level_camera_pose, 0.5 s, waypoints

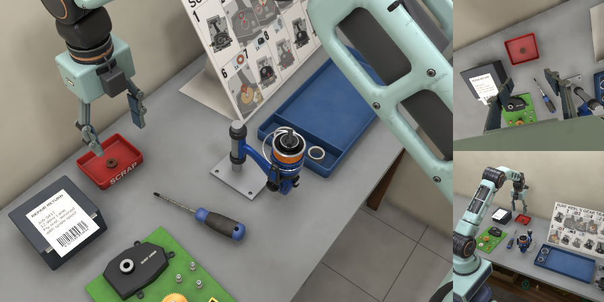R -204 593 521, -1 100 1, 70 0 71, 80. Base. Camera 746, -1 78 62, 100 2 0
R449648380499600501570500571080 B500500500

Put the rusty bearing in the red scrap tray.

R451647379500600500570500571080
